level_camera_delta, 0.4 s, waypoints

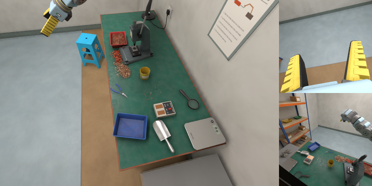R -419 354 567, -80 59 -15, -23 -7 97, 92. Base. Camera 844, 3 85 52, 100 -3 0

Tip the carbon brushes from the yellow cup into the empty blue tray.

R500566500500500500500
